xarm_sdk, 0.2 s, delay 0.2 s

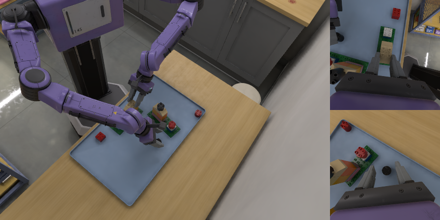R 664 -3 67, 29 48 -83, 86 -52 0, 56. L 471 -4 100, 13 -46 -88, -96 -27 0, 30. Base. Camera 942 -298 1030, -34 36 -87, 59 80 10
right.set_servo_cartesian([663.8, -3.4, 67.2, -179.9, -33.7, 59.0])
right.set_gripper_position(503)
left.set_servo_cartesian([471.1, -4.0, 99.5, -179.7, -28.5, -74.6])
left.set_gripper_position(275)
base.move(0.0, 0.0, 0.0)

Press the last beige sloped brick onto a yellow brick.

right.set_servo_cartesian([664.9, -3.5, 62.7, -179.8, -33.7, 58.9])
left.set_servo_cartesian([471.4, -4.2, 89.8, -179.8, -27.7, -74.6])
left.set_gripper_position(187)
base.move(-0.1, 0.0, 0.0)
